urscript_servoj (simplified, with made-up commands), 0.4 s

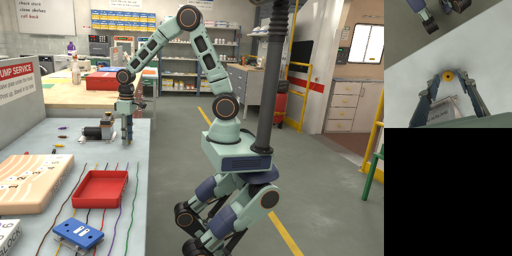R joints 23 22 2 115 -1 43 -4, 431 -161 28, 1 0 -100, 30 95 0, 50. Torso joints 224. Base. Camera 397 1007 455, -21 -93 -31, -98 21 5
servoj([0.4057, 0.3795, 0.0284, 2.0097, -0.0134, 0.7422, -0.0621])
rq_move(163)
set_torso([0.224])
set_base([0.000, 0.000, 0.0000])

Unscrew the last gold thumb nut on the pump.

servoj([0.3925, 0.3345, 0.0113, 1.9849, -0.0043, 0.8120, 0.0025])
